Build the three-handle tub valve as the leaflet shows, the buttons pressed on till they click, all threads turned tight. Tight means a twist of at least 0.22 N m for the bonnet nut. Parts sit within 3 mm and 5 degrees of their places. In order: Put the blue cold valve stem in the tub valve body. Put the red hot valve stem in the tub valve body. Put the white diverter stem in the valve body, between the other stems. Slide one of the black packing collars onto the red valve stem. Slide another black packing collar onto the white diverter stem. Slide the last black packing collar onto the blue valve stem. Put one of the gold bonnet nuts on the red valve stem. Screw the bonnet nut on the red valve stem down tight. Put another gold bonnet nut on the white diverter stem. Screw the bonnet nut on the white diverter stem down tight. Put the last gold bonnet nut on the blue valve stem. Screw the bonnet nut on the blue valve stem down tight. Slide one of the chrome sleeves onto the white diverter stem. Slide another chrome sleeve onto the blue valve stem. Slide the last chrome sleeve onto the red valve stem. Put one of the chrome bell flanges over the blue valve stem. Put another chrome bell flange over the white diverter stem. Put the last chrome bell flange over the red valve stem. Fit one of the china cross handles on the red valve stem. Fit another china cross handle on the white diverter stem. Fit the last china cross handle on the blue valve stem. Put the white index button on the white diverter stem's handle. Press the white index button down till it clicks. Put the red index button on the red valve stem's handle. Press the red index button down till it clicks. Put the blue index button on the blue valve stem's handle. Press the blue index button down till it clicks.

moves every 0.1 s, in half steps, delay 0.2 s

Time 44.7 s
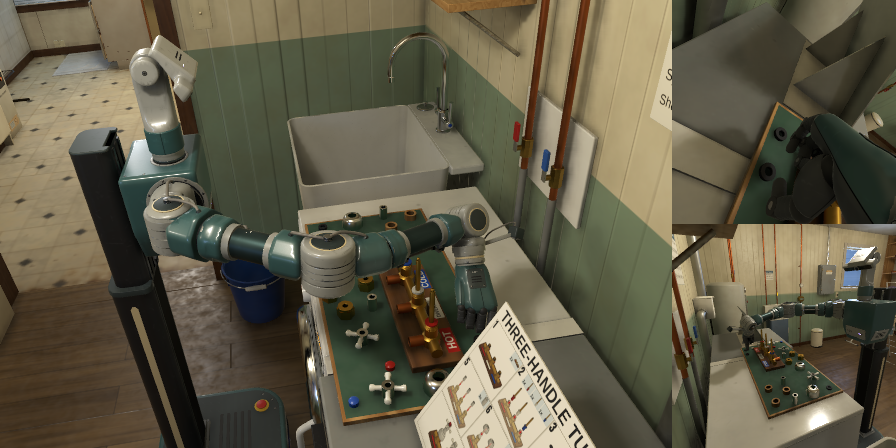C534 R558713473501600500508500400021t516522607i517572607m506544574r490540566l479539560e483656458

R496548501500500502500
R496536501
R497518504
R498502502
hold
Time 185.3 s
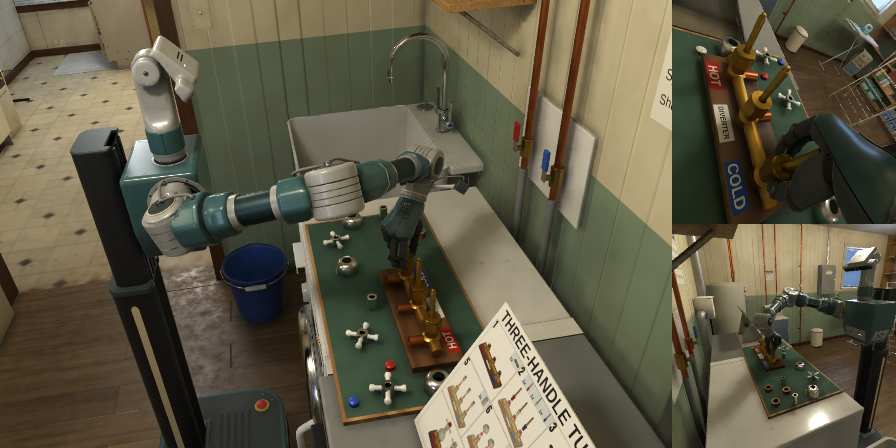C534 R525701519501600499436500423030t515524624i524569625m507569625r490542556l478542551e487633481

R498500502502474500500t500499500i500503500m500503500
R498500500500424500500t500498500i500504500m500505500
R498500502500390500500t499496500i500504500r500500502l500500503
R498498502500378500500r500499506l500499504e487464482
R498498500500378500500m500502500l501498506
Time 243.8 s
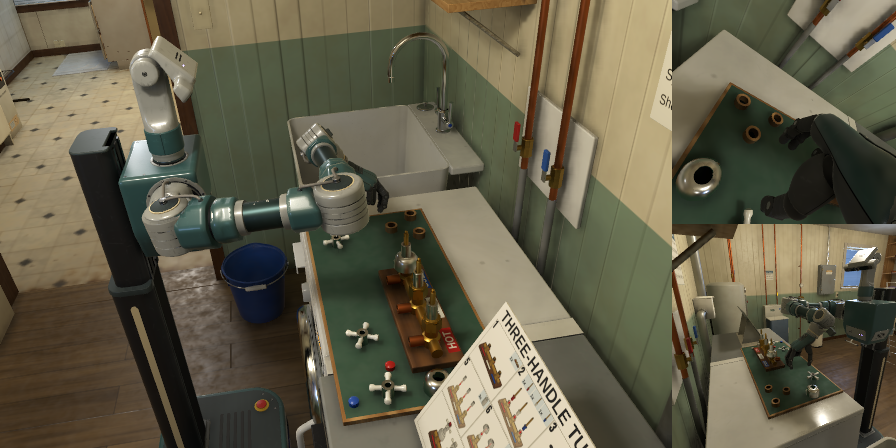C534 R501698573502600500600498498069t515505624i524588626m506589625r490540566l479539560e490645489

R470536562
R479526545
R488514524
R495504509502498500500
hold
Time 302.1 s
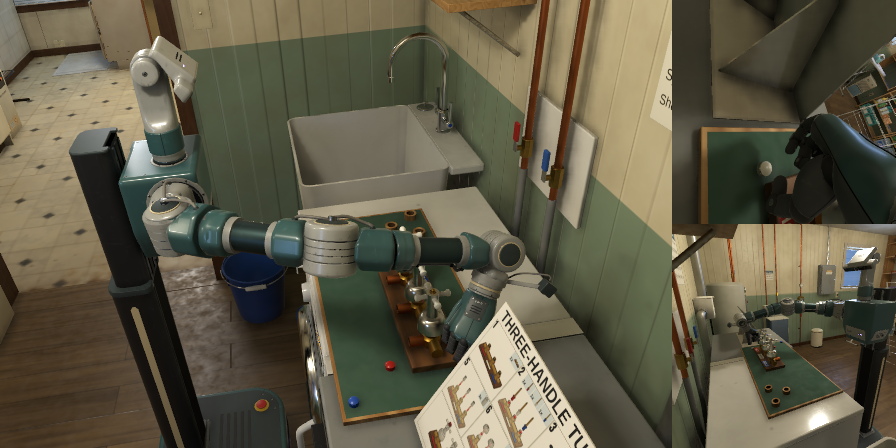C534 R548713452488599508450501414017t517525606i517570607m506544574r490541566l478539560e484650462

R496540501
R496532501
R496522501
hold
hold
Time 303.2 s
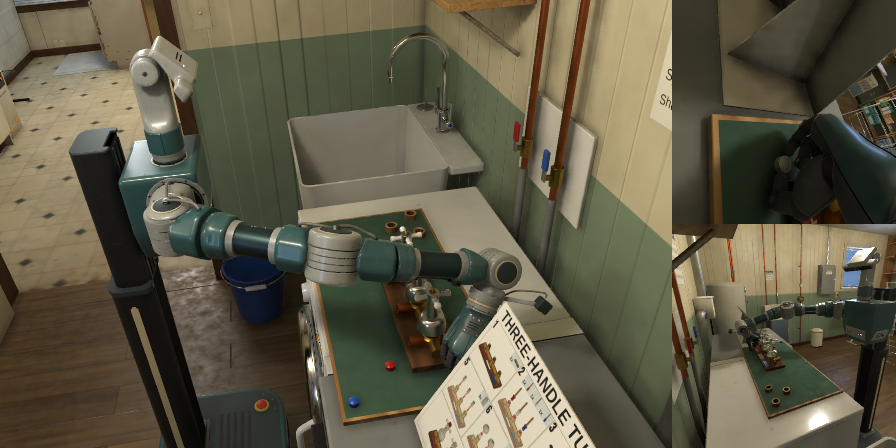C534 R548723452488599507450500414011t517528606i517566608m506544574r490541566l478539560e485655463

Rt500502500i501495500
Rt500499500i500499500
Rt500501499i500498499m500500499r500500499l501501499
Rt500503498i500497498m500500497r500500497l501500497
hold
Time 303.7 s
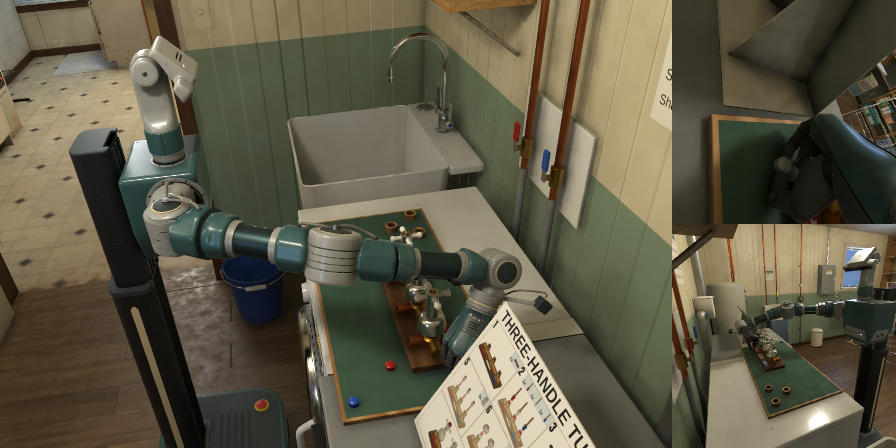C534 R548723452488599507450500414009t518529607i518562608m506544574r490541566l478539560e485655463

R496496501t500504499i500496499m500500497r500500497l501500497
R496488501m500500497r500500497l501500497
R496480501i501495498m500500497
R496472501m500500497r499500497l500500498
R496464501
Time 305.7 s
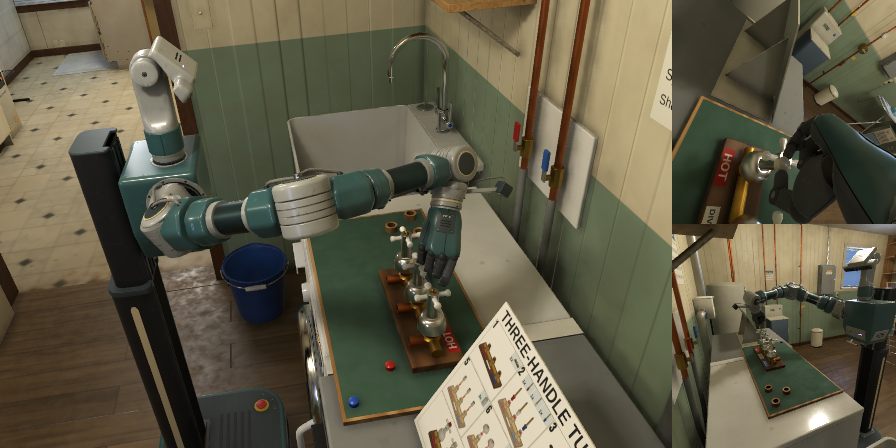C534 R536679476486599502487500401007t518531607i518561608m506545565r490542558l478541553e476625456

R467500570502462500500
R473502555502468500500
R482504536500480500500
R489502519500490500500
hold
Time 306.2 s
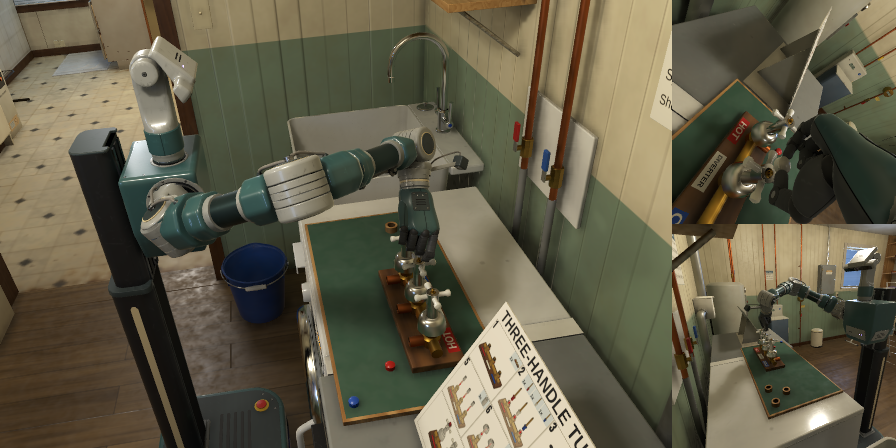C534 R528679493486599497519500402007t518531607i518561608m506545565r490542558l478541553e474618459

hold
hold
R498502498
R499504494
R499508494
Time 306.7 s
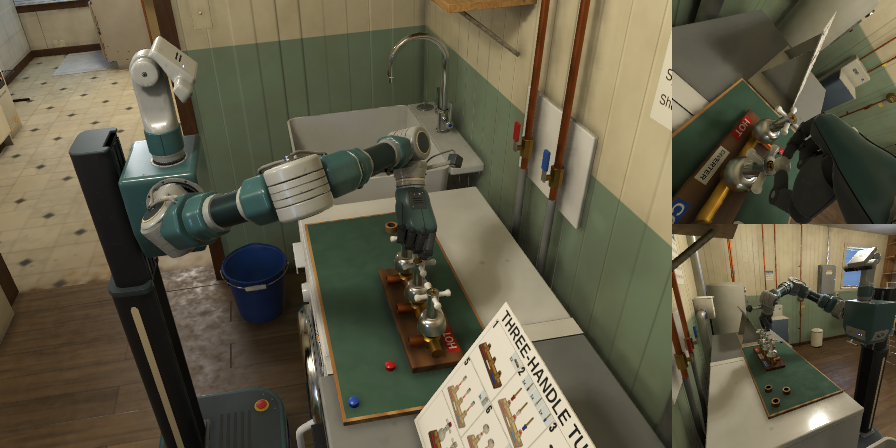C534 R528679494486599497521500402007t518531607i518561608m506545565r490542558l478541553e474617459

R498510500
R497512504
R497512504
R498510502
R498510502
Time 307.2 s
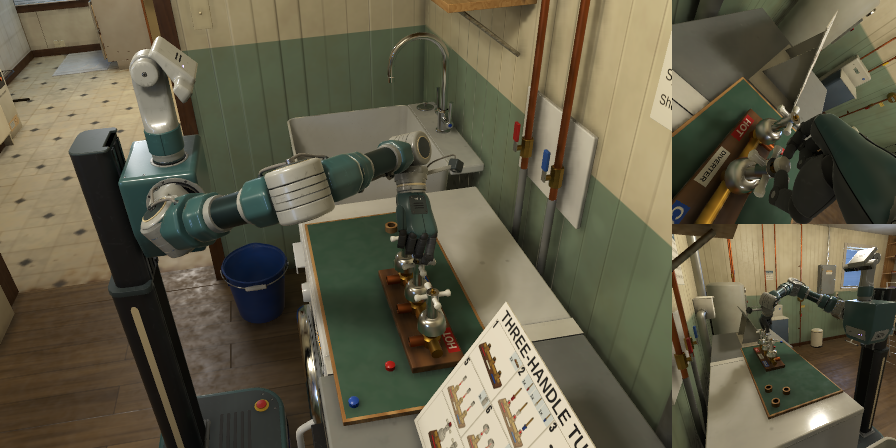C534 R528682493486599497521500402007t518531607i518561608m506545565r490542558l478541553e474619458

R496508501
R496508499
R498506500
hold
hold
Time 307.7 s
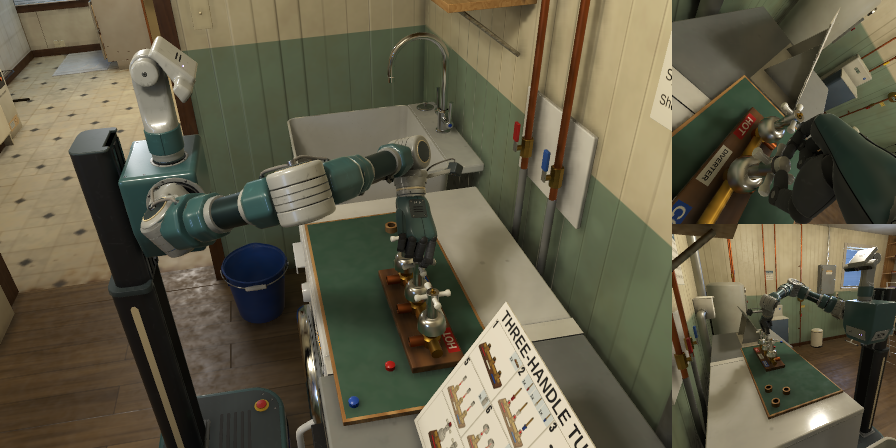C534 R528684493486599497521500402007t518531607i518561607m506545565r490542558l478541553e475620458

R498498502
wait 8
Rt500501499i500498499
Rt500500499i500499500
Rt500499500i500501500
Rt500498500i500502500
Rt500497500i500503500
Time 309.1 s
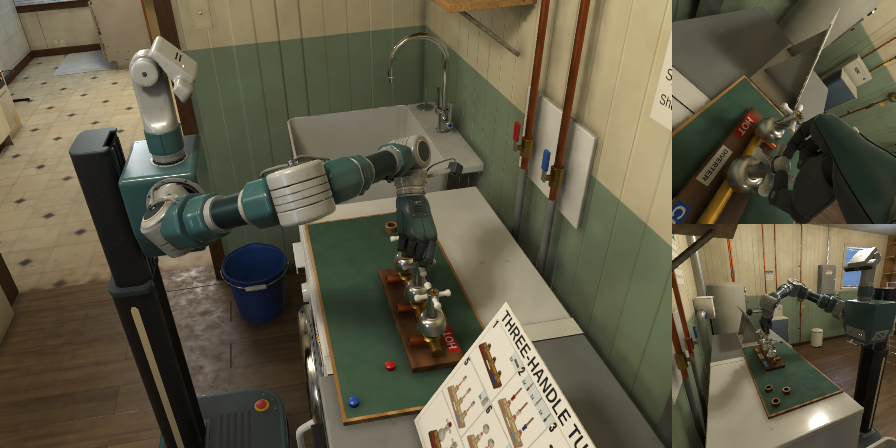C534 R528683493486599497521500402007t518531607i518561608m506545565r490542558l478541553e475620458

Rt500497500i500503500
Rt500497500
Rt500499500i500502500m500500501r500500501l500500501
R498492502m500499505r500500502
R498484502i499501500m500499507l500499502
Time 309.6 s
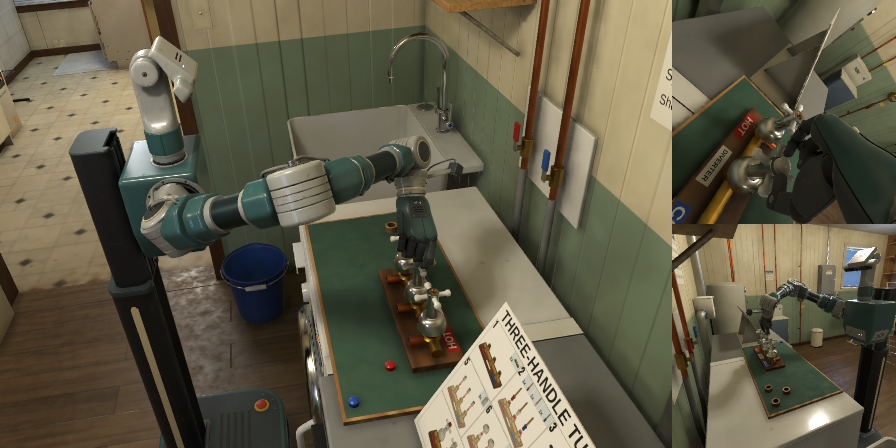C534 R528684493486599497521500402013t518527607i518565608m506545565r490542558l478541553e475620458

R498478502501500496500t499501500m500499507r500497504l501498503
R496482501502500488500r500497504l501498503
R496486501505500481500m500500503l501499503
R496488501505500479500r500500502
R496490501505500483500t501505500i501495500r500502503l500500503
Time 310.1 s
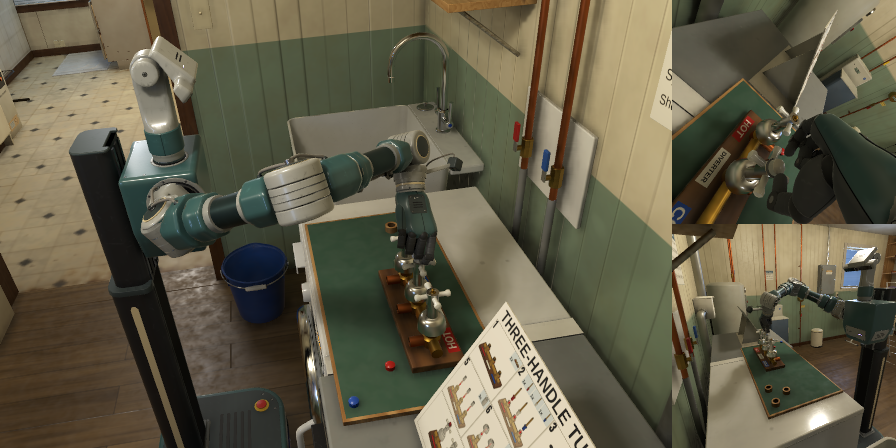C534 R528680493489599497521500402013t517527607i517566608m506543573r490539562l479539556e473618457

R498492502
Ri500495500r500501502
Rt500502500i500495500
R497502504i501495500
R496504501t500502500i501495500
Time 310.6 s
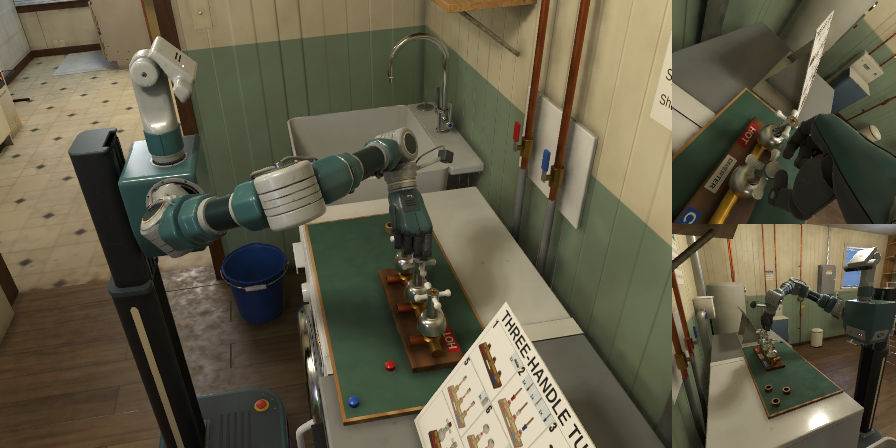C534 R528679493501600500521500402006t518531607i518562608m506543574r490540566l478539560e471617454

R496506501t500503500i501495500
R498506502t500504500i500495500
R498506502i500495500
R498504502t500503500
R498508502t500503499
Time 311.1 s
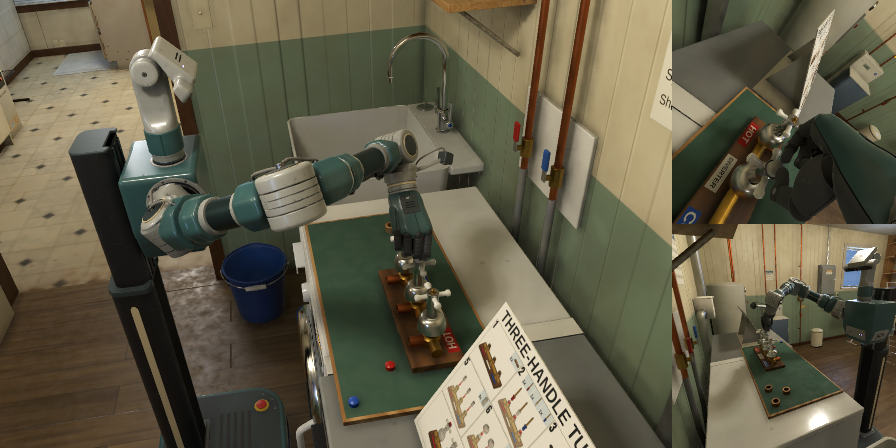C534 R528680493501600500521500402000t518535607i519555608m506543574r490540566l478539560e471618454

R498512502t500503499
R498516502t500504500
R498522502t500504500
R498528502
R498534502t500503501
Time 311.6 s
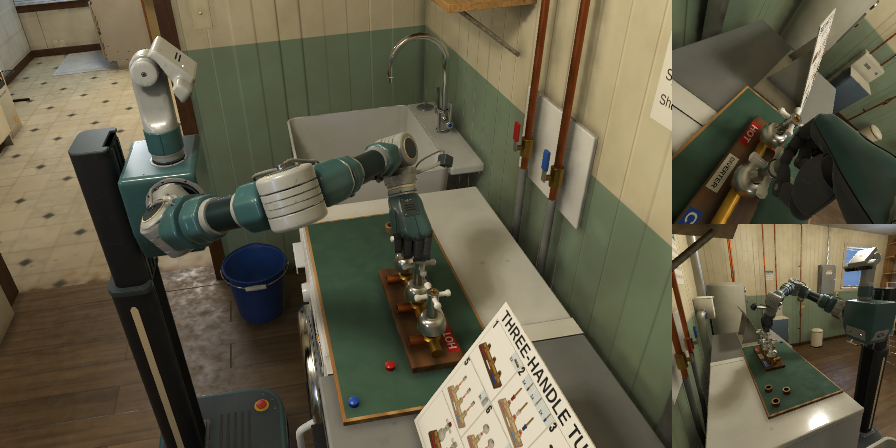C534 R528681493501600500521500402000t518539606i519551607m506543574r490540566l478539560e471619454

R498536500
R498536500
Rt500502502
hold
Rt500499502
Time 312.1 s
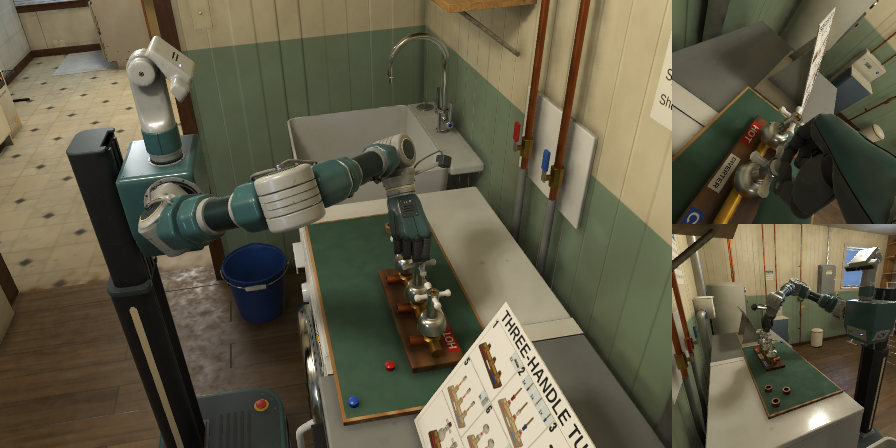C534 R528682493503600501521500402000t517541605i519552605m506544574r490540566l478539560e472619454

R498532500t501499501i500501502
R498516500t500496502i499505502
R498494500t500490504i498513503
R500464500499496504500t499486503i497517503
R494438497498492502500t500485502i498515502
R479428477498486500500t500491500e464470470
R465446450500482500500t500496500i500503500
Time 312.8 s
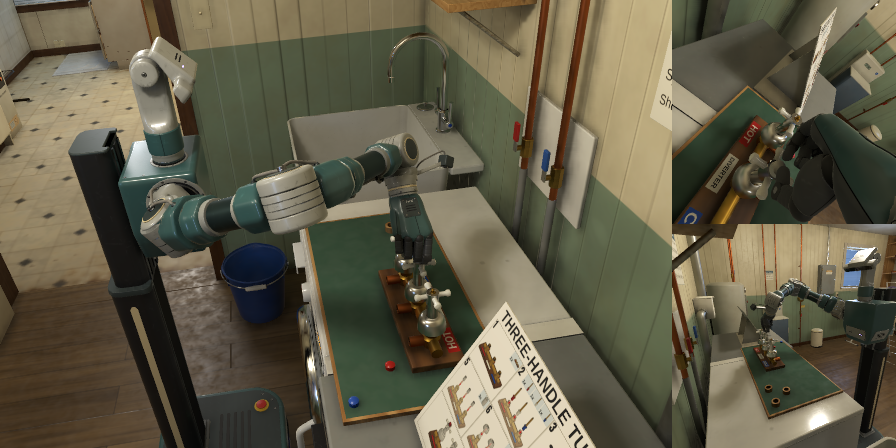C534 R529680492500600501522501402005t517533607i518562607m506544574r490540566l478539560e471619453

R461488427500482500500t500499500
R462530421500482500500
R465560428500480500500
R465570436500480500500
R466578442500482500500
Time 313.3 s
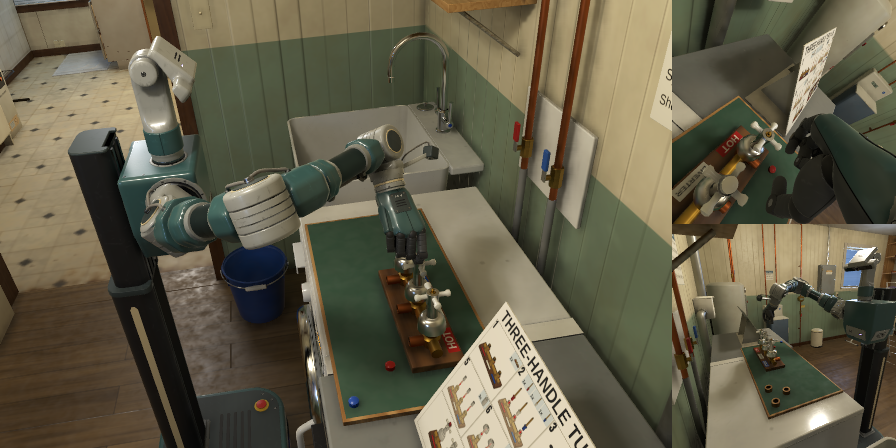C534 R522673479500600500535500406018t517524607i517570608m506544574r490540566l478539560e460618439

R468582446500482500500
R471588451500482500500
R475588454500480500500e455580451
R478588460498482500500e456584455
R481582467498482498500e459578465
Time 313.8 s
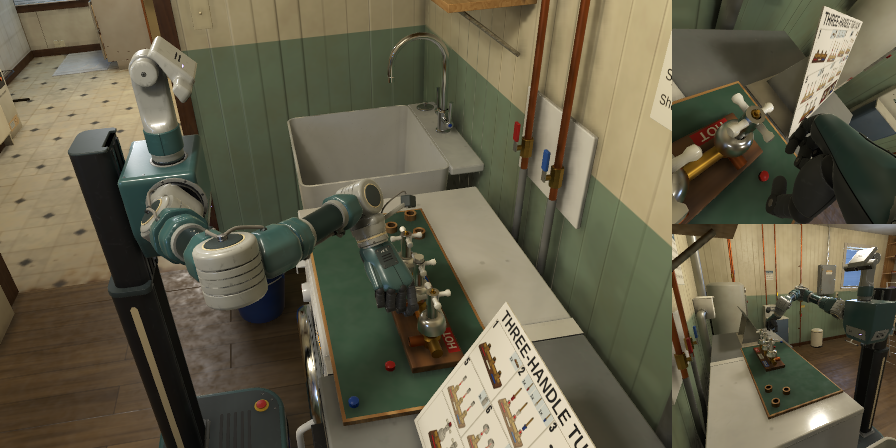C534 R514692464500600500550500413018t517524607i517570608m506544574r490540566l478539560e448632423

R485568477500484498500
R490552486500488500500
R495528495500494500500
hold
hold
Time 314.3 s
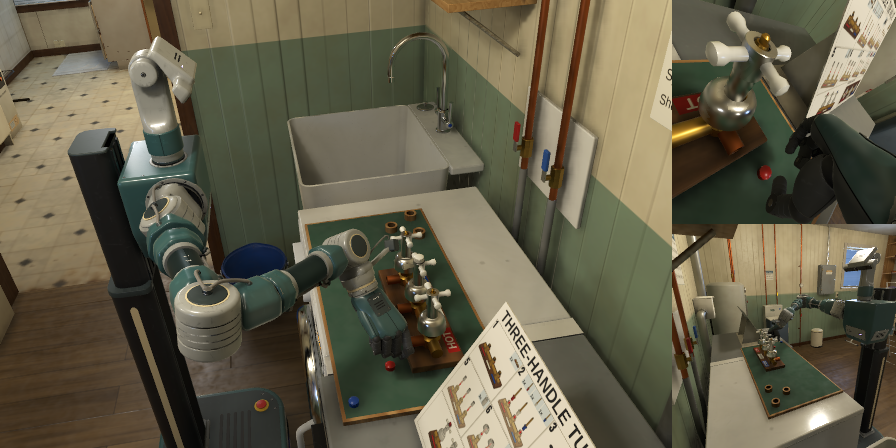C534 R511711456500600500562500422018t517524607i517570608m506544574r490540566l478539560e440647415

hold
R498516500500498498500
R500534500
R498546500500498500500
R500542502e506516501
R498532502e504518501
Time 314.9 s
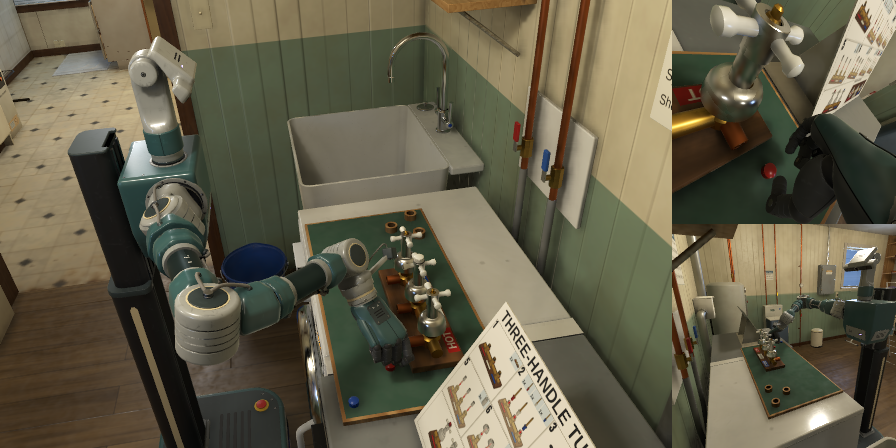C534 R511716456501600500563500423018t517524607i517570608m506544574r490540566l478539560e439649415

R498522502e502514500
R498510502e500506500
hold
hold
Rt500503500i500497500
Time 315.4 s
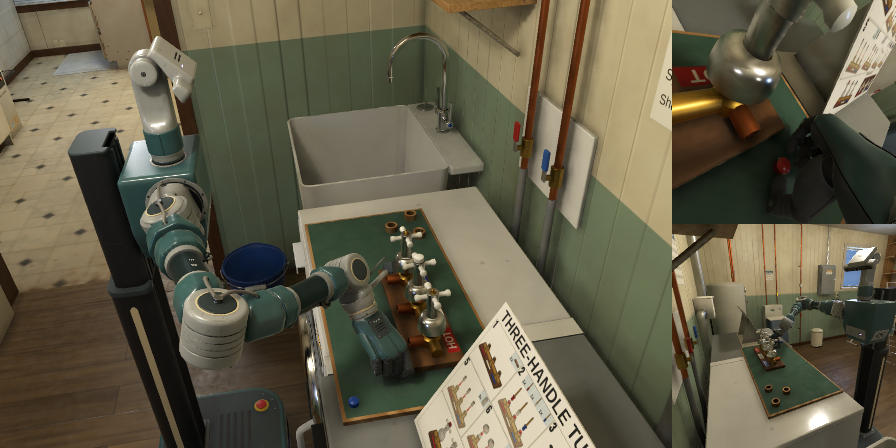C534 R511723456500600500564500423018t517524607i517570608m506544574r490540566l478539560e441651416

Rt500505500i500495500
hold
Ri500495500
Rt500502500i500495500
Ri501495500
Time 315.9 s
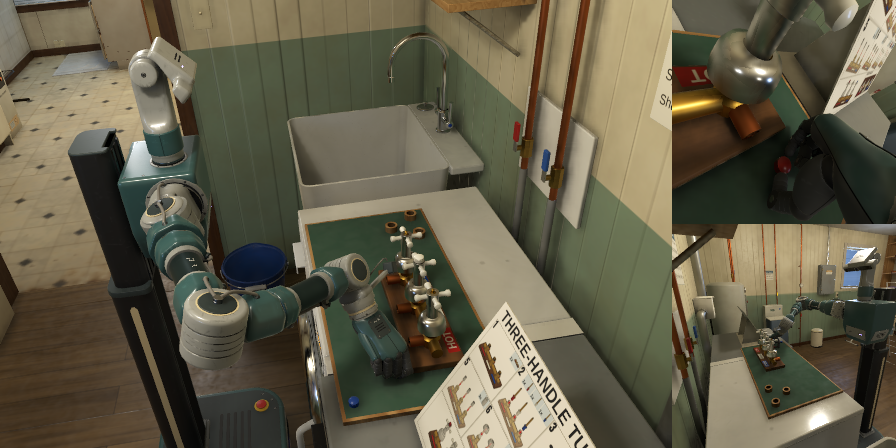C534 R511723456501600500564500423011t517528607i517566608m506544574r490540566l478539560e441651416

Rt500502500i500495500
Rt500499499i500499499
Rt500502498i500498498m500500497r500500497l501501498
hold
R498498502t501504499i501496499m500500497r500500497l501500497
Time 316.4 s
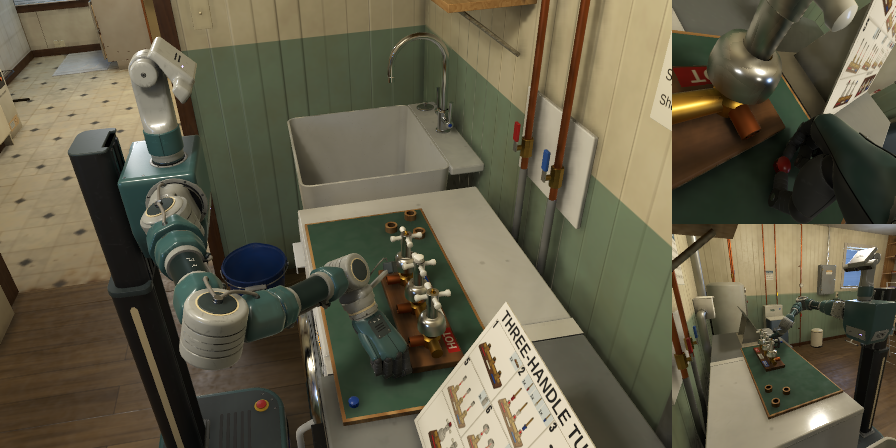C534 R511723456501600500564500423009t517529606i518561608m506543574r490540566l478539560e441651416

R498492502m500500497r500500497l500500497
R498484502m500500497r500500497
R498476502m500500497r500500497l500500498
R498470502m500500497r500500497l501501498
R498460502i500495498m500500497r500501498
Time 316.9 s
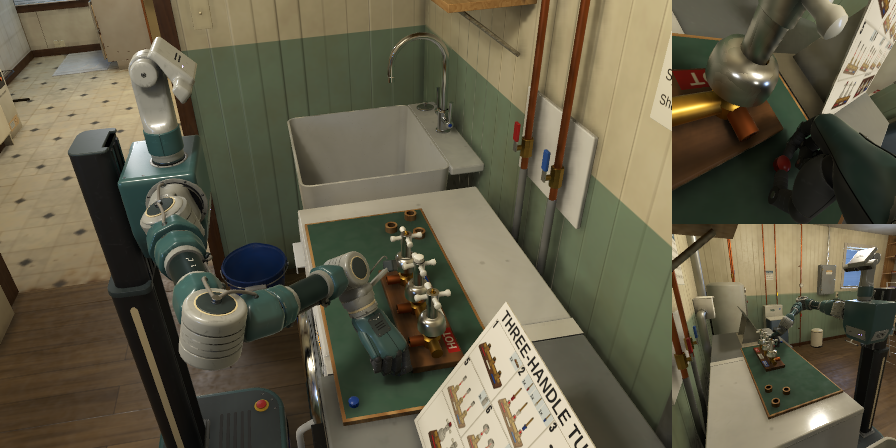C534 R511722456501600500564500423007t518531606i518561608m506544569r490540561l479539555e440651416

R498448502r500501498l500501498
R499430504
R499416504t499502499m500501499r500501499l500501499
R505406507
R511408510500498500500
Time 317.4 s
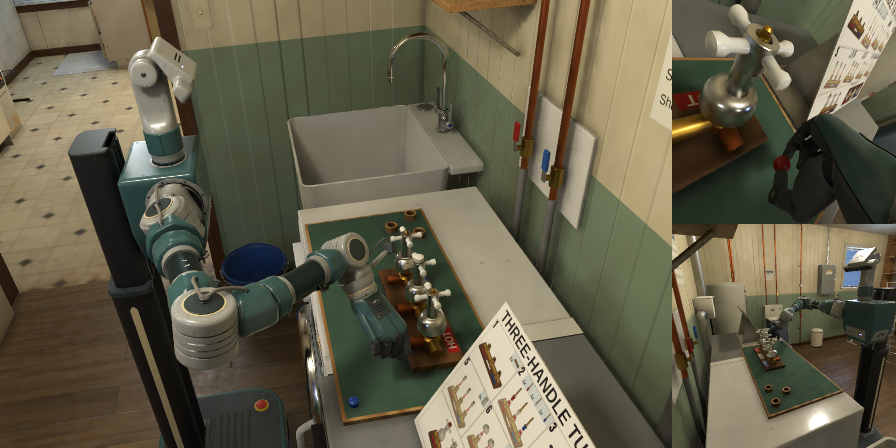C534 R511709456501600500564500423006t518531606i518561608m506544566r490541558l479541553e438650415

R522412514m500500499r499501499
R531416519498496500500e530464519
R544422527
R554432533500496500500
R559452535
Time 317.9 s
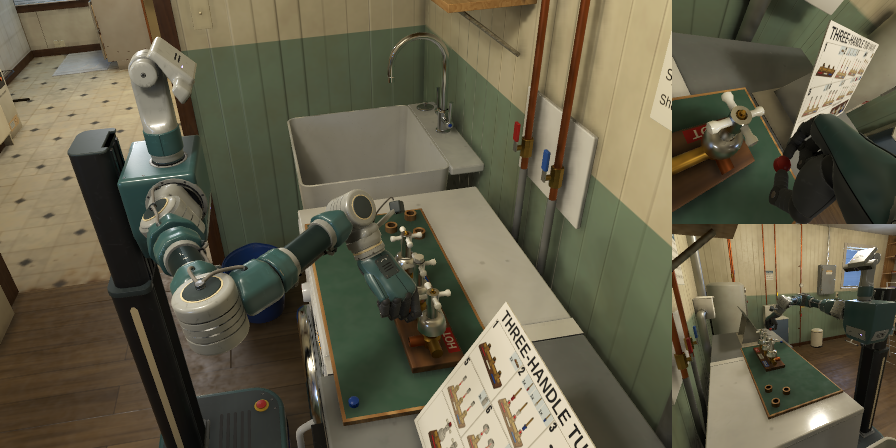C534 R516687459501600500565499424007t518531606i518561608m506544564r490542557l479541552e441644417

R562468534500496498500
R552488530
R539500522
R520504513
hold
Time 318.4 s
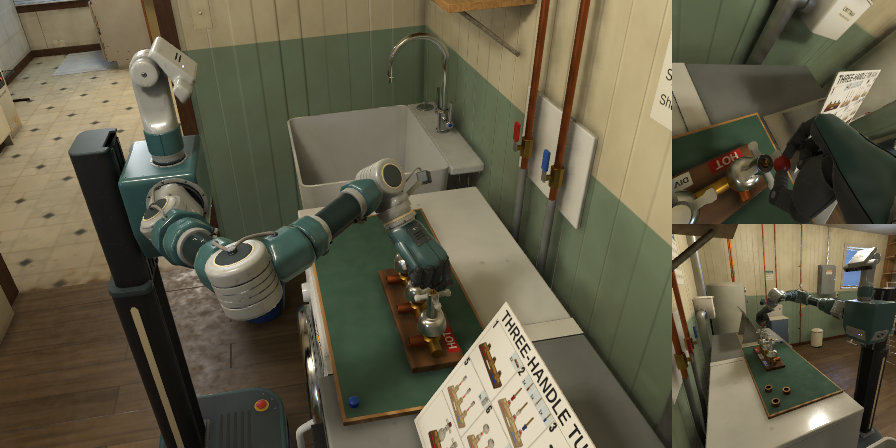C534 R530678467501600500567500426007t518531606i518561608m506544564r490542557l478541552e453636425

hold
hold
R496508501
R494518499
R494520497
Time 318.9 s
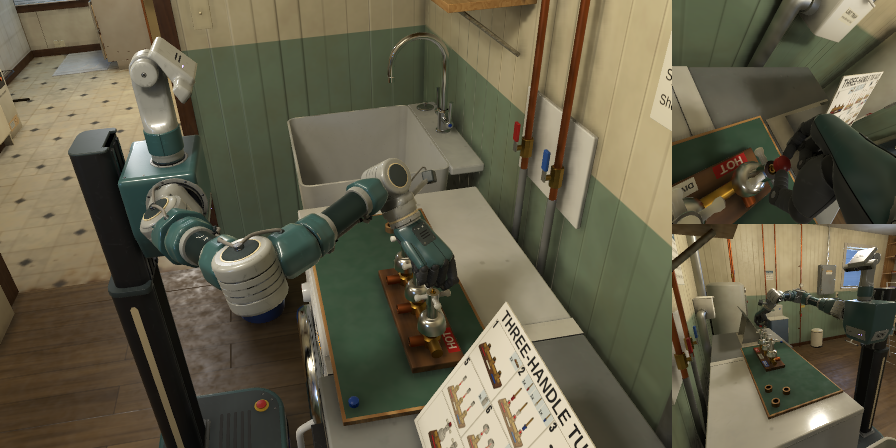C534 R532679468501600500567499426007t518531606i518561608m506544564r490542557l478541552e456636427

R496516499
R498510502
R498510502
R498508502
R498506502
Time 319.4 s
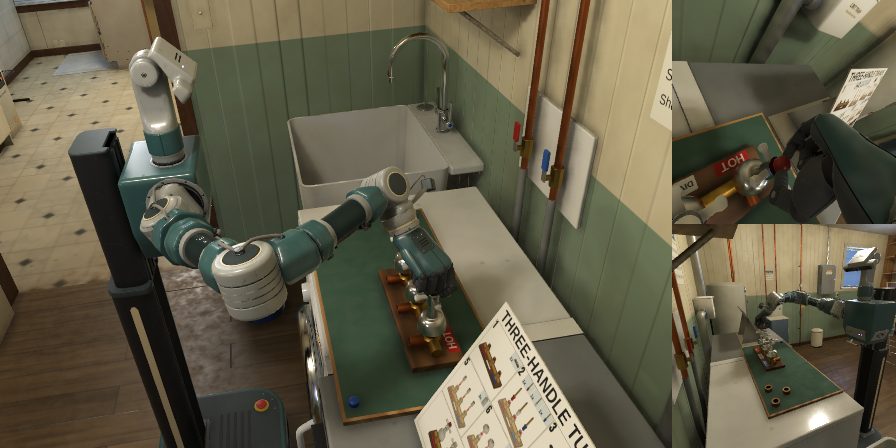C534 R532683467501600500567499426007t518531606i518561608m506544564r490542557l478541552e455637426

R498504502
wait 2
Rt500501499i501496498
Rt500501500i500499500
Rt500499500i500501500
Rt500498500i500501500
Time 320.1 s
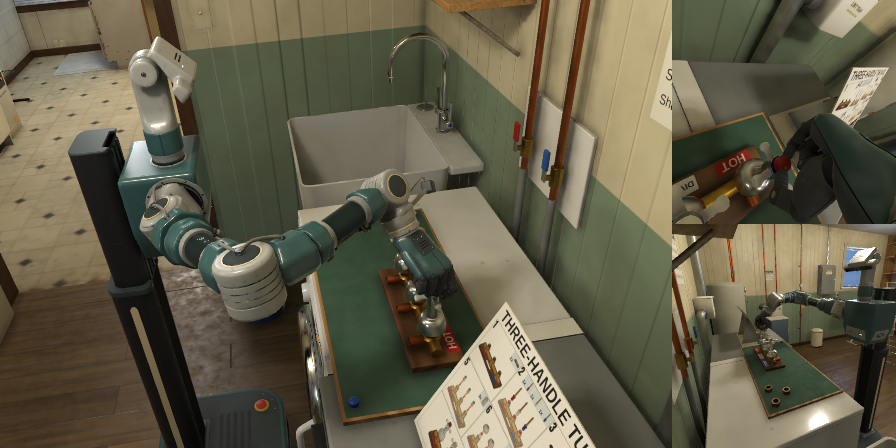C534 R532684467501600500567499426007t518531606i518561608m506544564r490542557l478541552e455638426

Rt500497500i500502500
Rt500497500i500502500
Rt499496500i499503500
Rt499498500i499503500m500500502r500499502l500499501
R498494502t499500500m500499505r500499504l500498503
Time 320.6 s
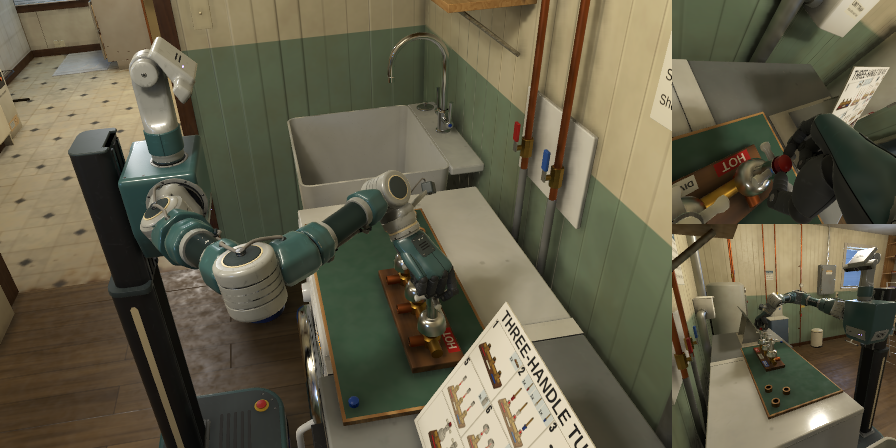C534 R532685467501600500567499426011t518528606i518564608m506544564r490542557l478541552e455638426

R498486502t500501500m500499507l500499503
R498476502m500500506
R497472504m500500505r500500502l501500502
R499472504498500502500t501503500i501497499m500500504r500499505l501499504
R499480504t501505500i501494499
